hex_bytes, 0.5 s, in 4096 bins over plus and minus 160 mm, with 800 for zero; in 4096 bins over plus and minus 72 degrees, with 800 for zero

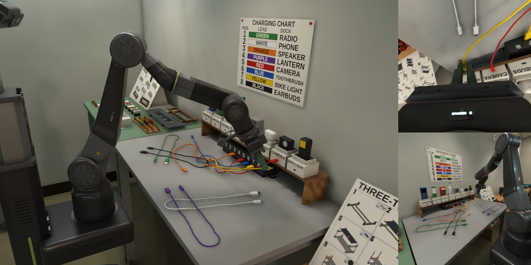R 221 470 937, 48 87 4, -9 0 100, 9. Base. Camera 610, 0 36 93, 100 -1 0

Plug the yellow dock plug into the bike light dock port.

5A378DA336E57FE5FEFFF800800800
